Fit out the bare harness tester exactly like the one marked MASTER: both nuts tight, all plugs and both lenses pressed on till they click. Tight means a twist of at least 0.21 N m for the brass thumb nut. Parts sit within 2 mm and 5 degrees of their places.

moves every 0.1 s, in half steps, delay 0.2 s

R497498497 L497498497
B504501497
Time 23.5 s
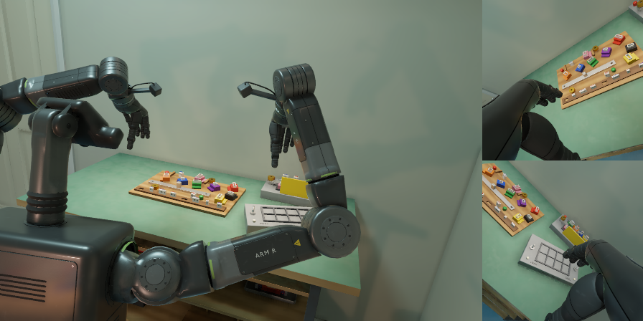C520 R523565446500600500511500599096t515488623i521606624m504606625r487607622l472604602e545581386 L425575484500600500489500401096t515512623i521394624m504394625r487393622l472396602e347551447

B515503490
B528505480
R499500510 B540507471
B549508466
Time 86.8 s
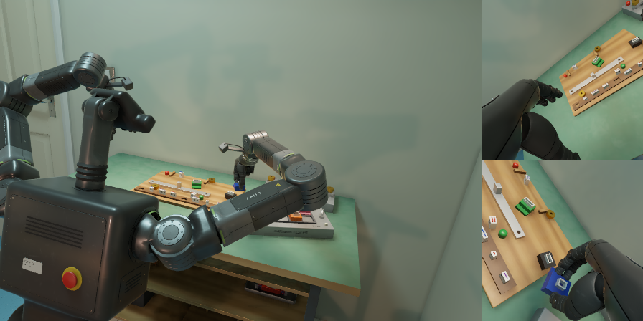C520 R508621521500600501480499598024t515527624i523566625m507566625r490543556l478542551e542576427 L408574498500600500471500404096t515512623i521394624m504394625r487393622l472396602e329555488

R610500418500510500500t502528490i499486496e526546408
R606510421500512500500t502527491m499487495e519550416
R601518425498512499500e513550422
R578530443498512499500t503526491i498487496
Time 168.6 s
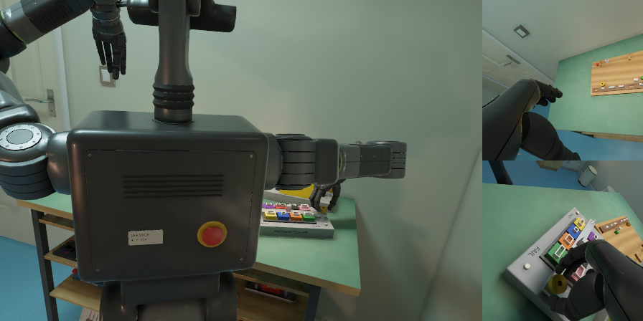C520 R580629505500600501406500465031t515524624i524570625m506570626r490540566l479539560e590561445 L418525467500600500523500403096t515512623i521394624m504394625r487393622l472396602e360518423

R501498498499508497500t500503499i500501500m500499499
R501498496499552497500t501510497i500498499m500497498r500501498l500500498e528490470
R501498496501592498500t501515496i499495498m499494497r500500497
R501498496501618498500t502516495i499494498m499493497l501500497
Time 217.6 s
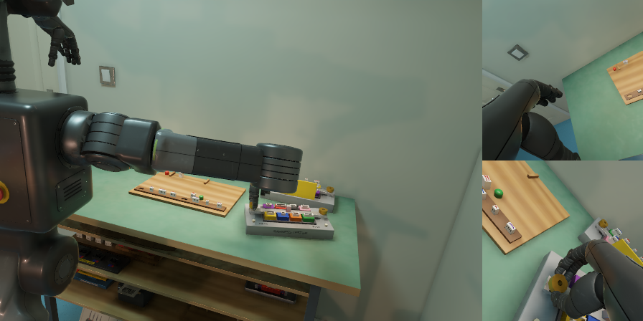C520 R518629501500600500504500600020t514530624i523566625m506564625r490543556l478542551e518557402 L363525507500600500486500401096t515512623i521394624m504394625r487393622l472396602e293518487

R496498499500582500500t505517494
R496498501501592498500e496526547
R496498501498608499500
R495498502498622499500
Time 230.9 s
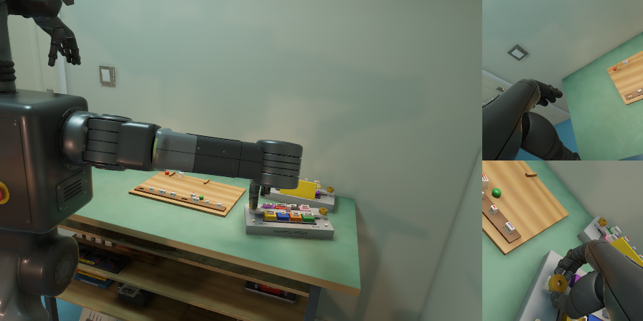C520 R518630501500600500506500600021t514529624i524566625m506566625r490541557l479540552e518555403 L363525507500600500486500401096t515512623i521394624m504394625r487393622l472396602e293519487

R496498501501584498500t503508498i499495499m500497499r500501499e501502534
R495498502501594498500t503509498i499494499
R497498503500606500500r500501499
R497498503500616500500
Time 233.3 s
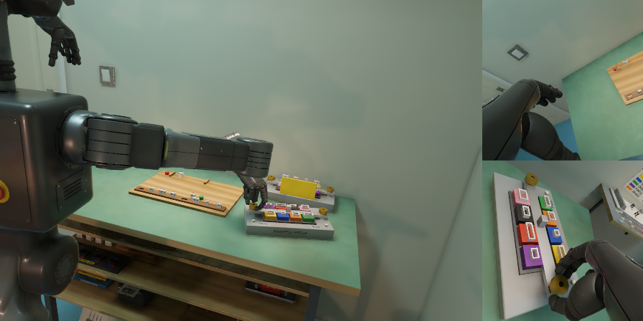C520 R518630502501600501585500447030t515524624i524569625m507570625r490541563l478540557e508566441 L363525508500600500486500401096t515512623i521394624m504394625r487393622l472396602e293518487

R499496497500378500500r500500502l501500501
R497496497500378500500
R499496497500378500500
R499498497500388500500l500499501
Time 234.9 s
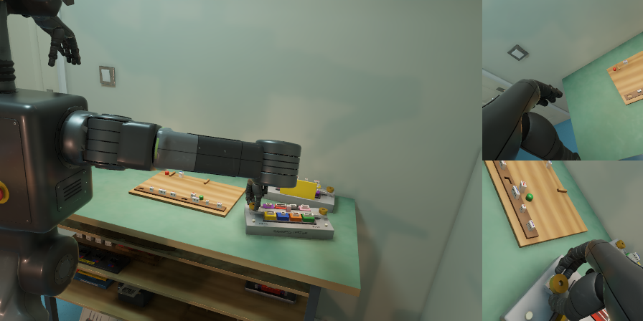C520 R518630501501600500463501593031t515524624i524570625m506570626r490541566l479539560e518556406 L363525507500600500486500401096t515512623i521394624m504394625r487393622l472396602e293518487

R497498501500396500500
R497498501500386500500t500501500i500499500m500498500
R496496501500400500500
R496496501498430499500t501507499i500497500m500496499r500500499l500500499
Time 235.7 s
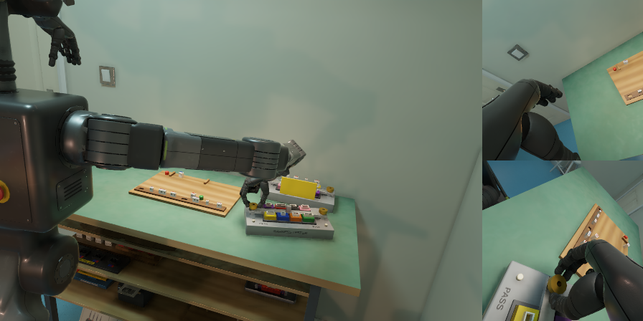C520 R518630502500600501401499516025t515526624i524567625m506566625r490540566l479539559e512564434 L363525508500600500486500401096t515512623i521394624m504394625r487393622l472396602e293518487

R499498497500610500500t503518495m499491497l501500497
R497496497502610501500i499492498m499490497r500500497l501501497
R497496497502600501500t503517495i499491498r500500497l501501498
R497496497503586499500t502517495l500500498
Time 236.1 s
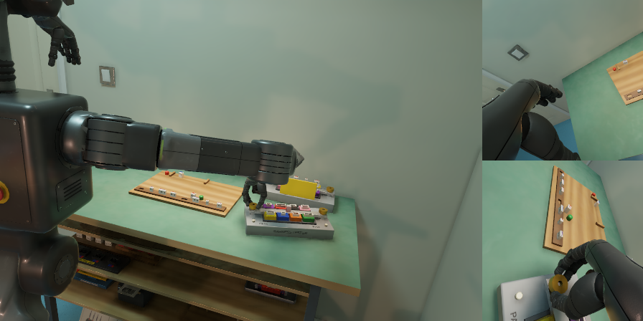C520 R518630501501600499428501569022t515529624i524566625m506566625r490540563l479539557e517560419 L363525507500600500486500401096t515512623i521394624m504394625r487393622l472396602e293518487

R496498499503574499500t502516495i499492498r500500497l500500498
R496498499503568499500t502515496i499493498m500491497l500500498
R496498499502564501500t502513497i499494498m500492497r500501497l500501498
R496498499500564500500t502511497i499495498m500493497l500501498
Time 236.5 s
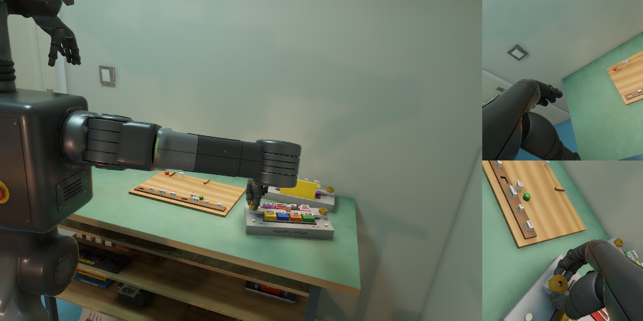C520 R518630501501600500477500597021t515529624i524565625m506565625r490540560l479540554e518556406 L363525507500600500486500401096t515512623i521394624m504394625r487393622l472396602e293518487

R496498499500562500500t502510498i499496499m500494498r500501498
R496498499500564500500t502509498r500501498
R496498499500570500500l500501499
R496498499501580498500r499501499
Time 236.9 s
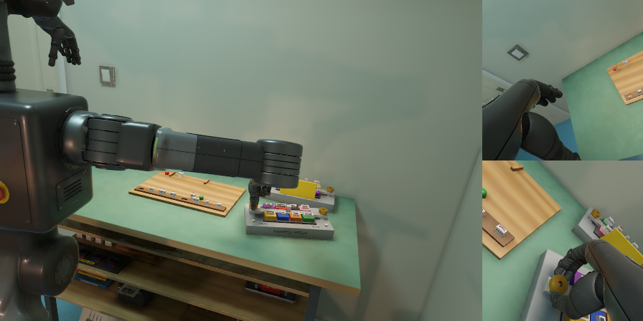C520 R518630501500600500519500598022t515528624i524566625m506566625r490541557l479541552e518555403 L363525507500600500486500401096t515512623i521394624m504394625r487393622l472396602e293518487

R496498499501590498500r499502499e498510542
R497498501501604498500
R497498501500614500500t502507498i499496499m500494498e488516587
R497498501500620500500
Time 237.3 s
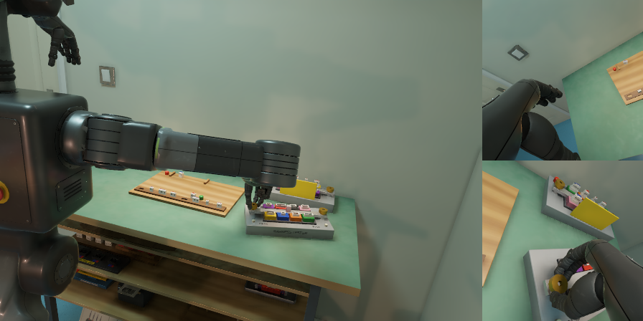C520 R518630501500600500569500573022t515528624i524566625m506566625r490542556l478542551e518557407 L363525507500600500486500401096t515512623i521394624m504394625r487393622l472396602e293518487

R497498501498624499500
R497498501498624499500t502510498
R497496501498624499500t502513497i499495499m500493498e461526599
R497496501498624499500t502515496m500493497
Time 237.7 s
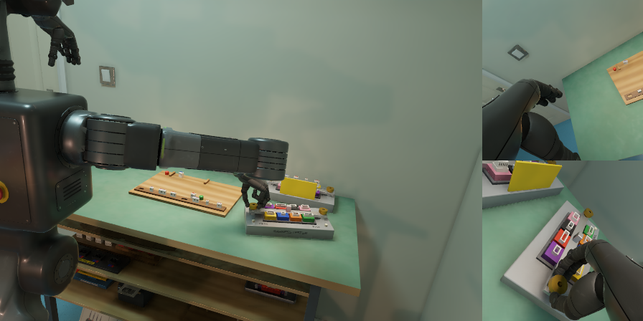C520 R518630501499600501600501499023t515527624i524565625m506565625r490543556l478542551e515561425 L363525507500600500486500401096t515512623i521394624m504394625r487393622l472396602e293518487

R497496501498620499500t502512497m500494498
R497498501498596499500t501504499i500499499m500498499
R498498499498566499500t501499500i500501500m499500500e475506542
R496496499500532500500t501498500i500502500m500501500
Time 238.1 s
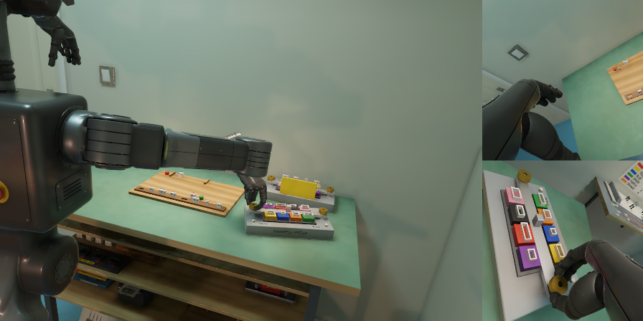C520 R518630501500600501568500427022t515528624i523565625m507565625r490543556l478542551e508566442 L363525507500600500486500401096t515512623i521394624m504394625r487393622l472396602e293518487

R496496499500512500500t501497500i500502500m500501500
Ri500502500m500502500
hold
Ri500501500
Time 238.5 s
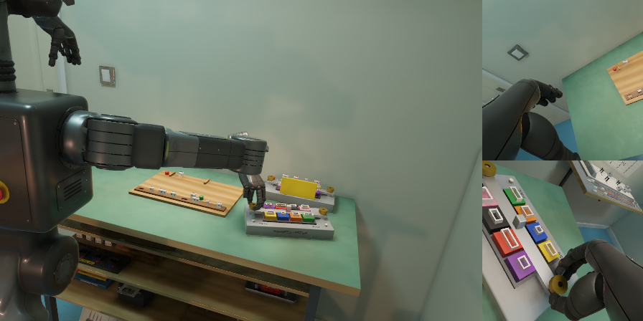C520 R518630501500600500551500414027t516525624i524567625m506567625r490543556l478542551e505567447 L363525507500600500486500401096t515512623i521394624m504394625r487393622l472396602e293518487

R498496499500492500500
R499496497500478500500
R499496497500452500500
R499498497501418498500m500501500r500500501l500500501
R499498497501390498500t499499500r500498504l501498503
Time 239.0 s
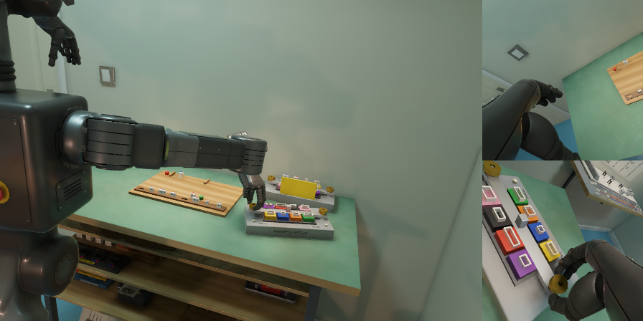C520 R518630502500600500556500417029t516525624i524569625m506569625r490543556l478542551e505566447 L363525508500600500486500401096t515512623i521394624m504394625r487393622l472396602e293518487

R499496497500380500500i500501500r500499503l501497504
R497496497500378500500r500498506l501498505e540470412
R497498497500378500500r500499505
R497498497500378500500r500500504l500500502
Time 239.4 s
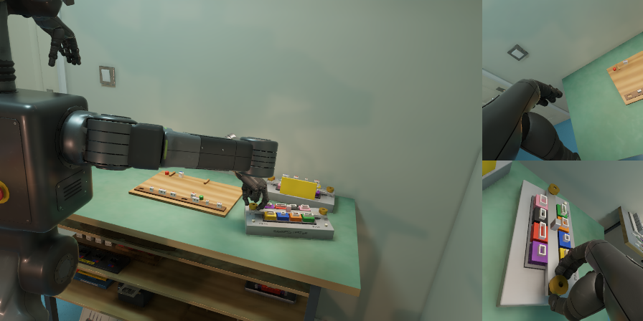C520 R518630502500600500595500470030t515524624i524569625m506570626r490541559l479540553e512564435 L363525507500600500486500401096t515512623i521394624m504394625r487393622l472396602e293518487

R499496497500378500500r500500502l500500502
R499496497502384501500r500500502
R499496497502396501500r500500502l500500502
R499496497502408501500r500500502
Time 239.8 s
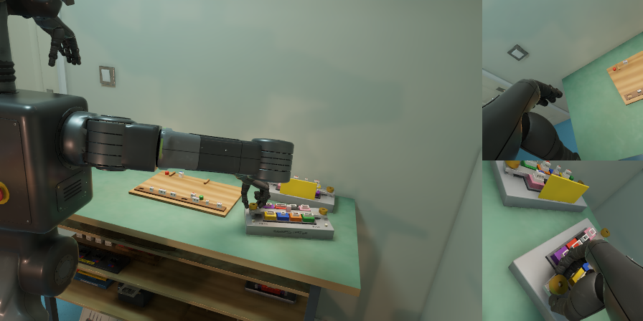C520 R518630501500600499586500551031t515524624i524570625m506570626r490541564l478539557e517558416 L363525507500600500486500401096t515512623i521394624m504394625r487393622l472396602e293518487

R500496500502420501500
R502498501501430503500l501500501
R502498501499434502500
R502496501500436500500
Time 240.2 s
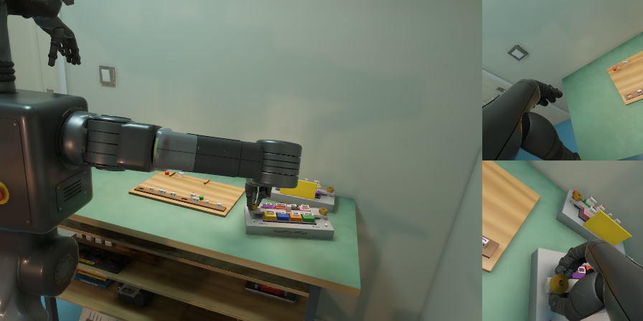C520 R518630501501600500537500593031t515524624i524570625m506570626r490541566l478539559e518556404 L363525507500600500486500401096t515512623i521394624m504394625r487393622l472396602e293519487

R502496501501436498500
R500498500502438501500
R500498500500436500500
R497496501500434500500
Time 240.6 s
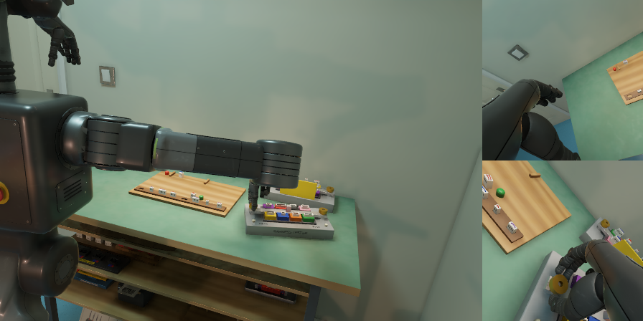C520 R518630501501600500493501600031t515524624i524570625m506570626r490541566l479539560e518556404 L363525507500600500486500401096t515512623i521394624m504394625r487393622l472396602e293519487

R497496501500422500500
R497498501500410500500
R497498501502398501500
R497498501500388500500
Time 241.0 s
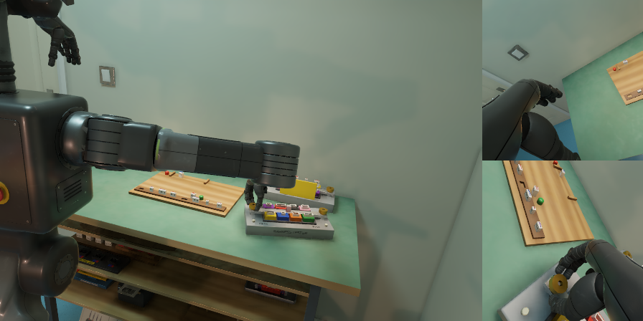C520 R518630501501600499449501586031t515524624i524570625m506570626r490541566l479539560e518558410 L363525507500600500486500401096t515512623i521394624m504394625r487393622l472396602e293519487

R497496501500394500500t500504501i500496501m500496500e466520609
R496496501500422500500
R498496499498460499500t500504500i500496500m500496500
R499498497499500497500t500505499m500497499
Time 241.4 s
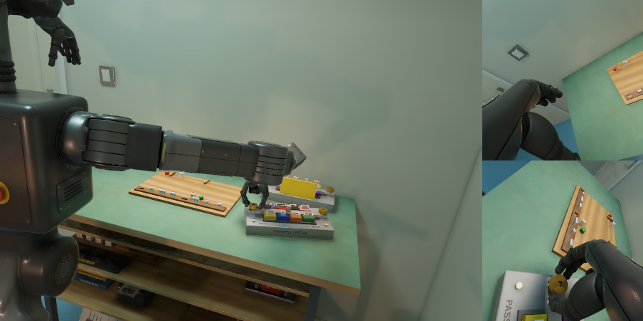C520 R518630501500600501405500532030t515524624i524569625m506569626r490541566l479539560e514564429 L363525507500600500486500401096t515512623i521394624m504394625r487393622l472396602e293518487

R499498497499542497500t501511497i499495498m500495498r500500497l500500497
R499498496501582498500
R499498496500606500500m500495499r500500497l501500497
R499496496500612500500t501510498i499495499m500494498r500500497l501501497
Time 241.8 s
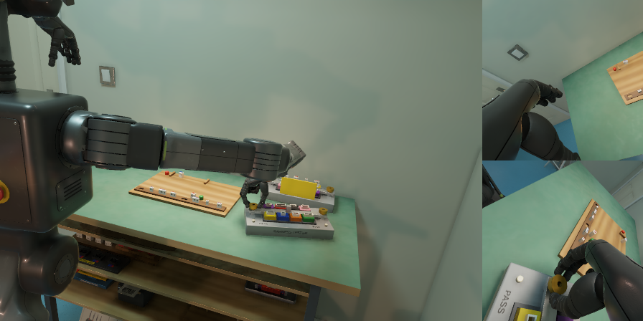C520 R518630501500600500403500526023t515527624i524566625m506566625r490541566l479539559e513563431 L363525508500600500486500401096t515512623i521394624m504394625r487393622l472396602e293518487

R497496497502604501500t502511498i499494499m500493498r500500497
R497496497502590501500l500500498
R497498497502576501500t502509498i500495499m500494498r500500497l500500498
R496498499500568500500t502506498i500496499m500495498l500500498
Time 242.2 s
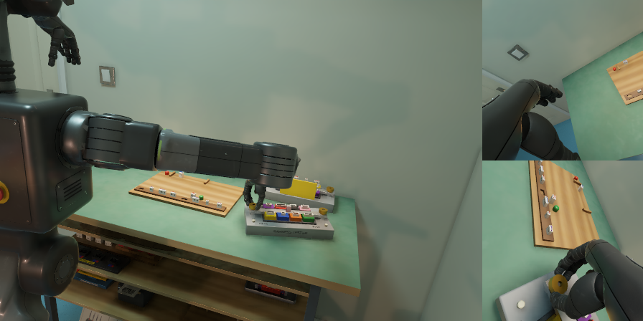C520 R518630501501600499444501583022t514528624i523566625m506566625r490541561l479540555e518559411 L363525507500600500486500401096t515512623i521394624m504394625r487393622l472396602e293518487

R496498499500564500500t502503499i500498499m500496499r500501498l500501498
R496498499500564500500t502502499m500497499l500501500
R497498497501562498500r500501501l500500501
R497498497501564498500t502505499m500496498l500500502
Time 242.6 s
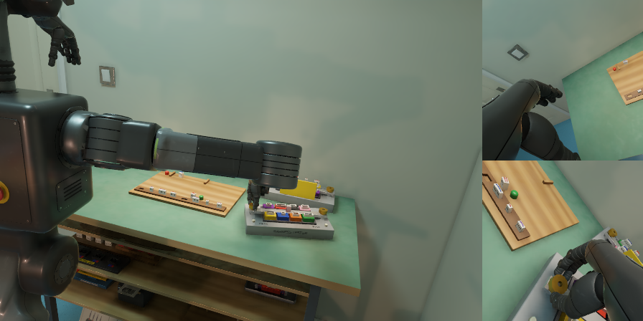C520 R518630501500600499490501599023t514528624i524566625m506566625r490541559l479540553e518556404 L363525507500600500486500401096t515512623i521394624m504394625r487393622l472396602e293518487

R497498497501568498500t502509498i499496499m499493497l500500501
R498498499501578498500t502513497i499493499m499490497r500501499l500501499
R498498499501586498500t502515496i498491498m499489496r500501498l500501498e499506538
R498498499500598500500r500501497
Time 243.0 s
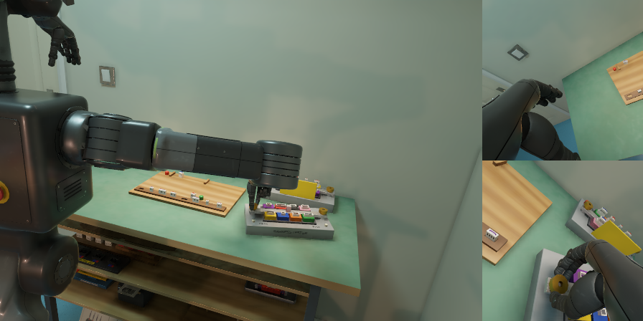C520 R518630501500600500533500594023t515529624i524566625m506567625r490541560l478540554e518556404 L363525507500600500486500401096t515512623i521394624m504394625r487393622l472396602e293518487

R498498499500612500500t501512497i499493498m500491497l500500498
R498498499501620498500t500510498i499495499m500493498
R498498499499622497500t500508498m500494498r499501499l500500499
R498498499498624499500t500506498i499497499m500495498e468530601
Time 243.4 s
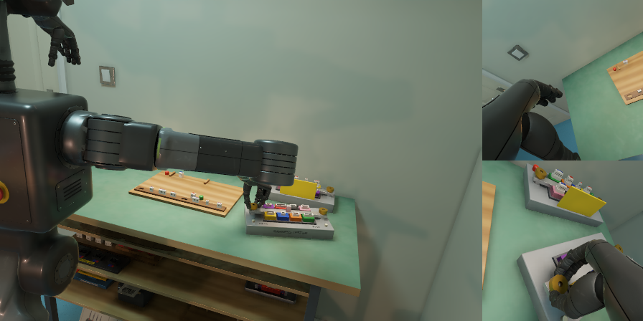C520 R518630501499600501584501555021t516529624i524565625m506566625r490543557l478541552e518558414 L363525507500600500486500401096t515512623i521394624m504394625r487393622l472396602e293518487

R498498499498624499500t500505499i500498499m500496499
R498498499498622499500t500503499r500499501l501500501e458522593
R498498499498622499500t500505499
R496496499498604499500t500502499i500499500m500498499l500500501
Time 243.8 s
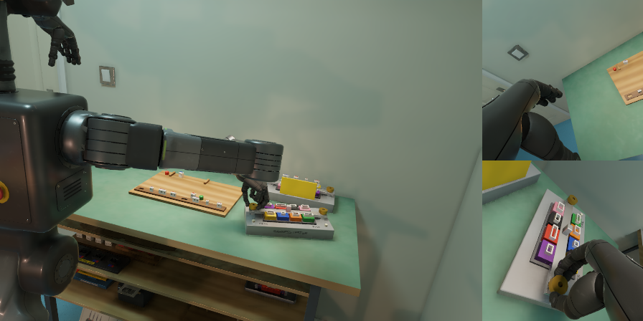C520 R518630501500600501597501474022t515528624i524565625m506566625r489543556l478541551e512564433 L363525507500600500486500401096t515512623i521394624m504394625r487393622l472396602e293518487

R496496499500574500500t501500500i499500500m500500499r500501499l500500499
R496498499500540500500t501499500i499501500m500501500
Rt501498500i499502500m500501500l500500499
R496496499t500498500i500502500m500502500
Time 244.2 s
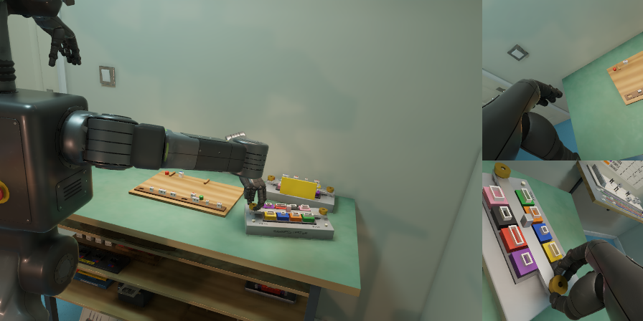C520 R518630501500600500557500418024t515527624i524566625m506566625r490542557l478541552e505568446 L364525508500600500486500401096t515512623i521394624m504394625r487393622l472396602e293518487

Rt500498500i500502500m500502500
hold
R498498499500496500500
R498498499500484500500
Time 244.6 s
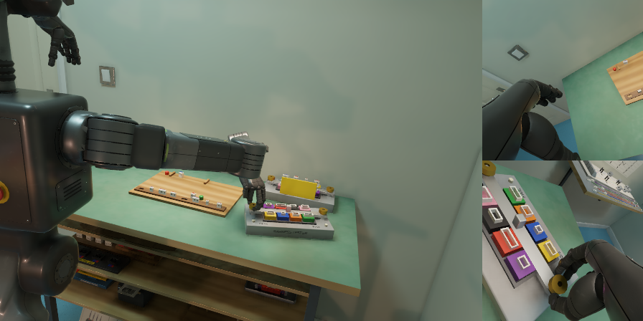C520 R518630501500600500551500414028t516525624i524568625m506568625r490543556l478541551e504569447 L363525507500600500486500401096t515512623i521394624m504394625r487393622l472396602e293518487

R499496497500462500500
R499496497501426498500
R499496497501396498500e539474437
R499498497500382500500m500501500r500498503l501499504
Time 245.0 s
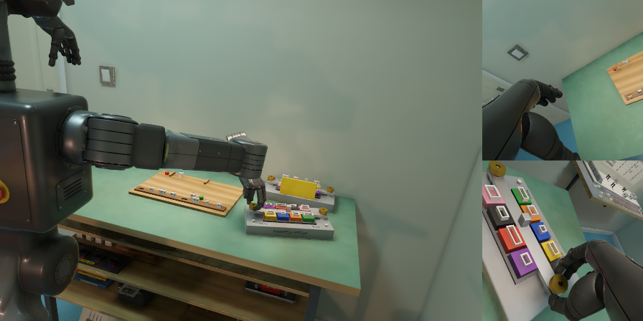C520 R518630502500600500561500420030t515524624i524569625m506569625r490543556l478541551e505568445 L363525508500600500486500401096t515512623i521394624m504394625r487393622l472396602e293518487

R499498497500378500500r500499503l501499503
R497498497500376500500i500501500r500498506l501498506
R497496497500376500500r500499503l500500503
R497496497500378500500r500500502l500500503
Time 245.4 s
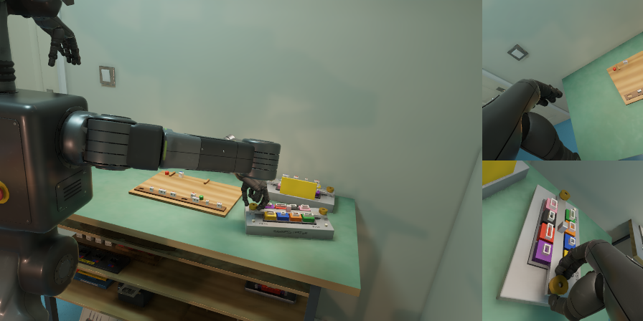C520 R518630502500600500599500484030t515524624i524569625m506570625r490542559l478540553e513564431 L363525507500600500486500401096t515512623i521394624m504394625r487393622l472396602e293518487

R499496497502382501500m501500500r500500502l500500502
R499496497502392501500
R501496498502404501500r500500502
R500496500502416501500r500500502l501500501
